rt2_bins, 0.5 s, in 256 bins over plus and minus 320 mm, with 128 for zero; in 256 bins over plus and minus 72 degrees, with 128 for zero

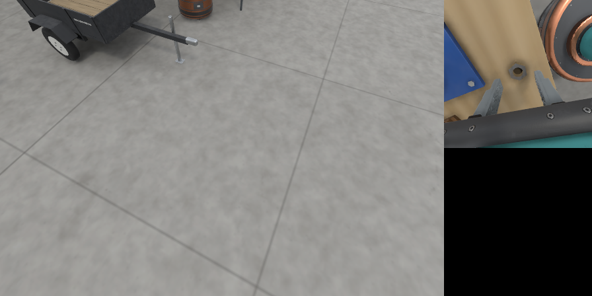R 440 -114 854, 0 0 -100, -99 12 0, 55. Base. Camera -3080 -2258 1798, 42 23 -88, 49 -87 0

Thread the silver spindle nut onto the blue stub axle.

0 128 128 118 128 128 128 147 128 128 128
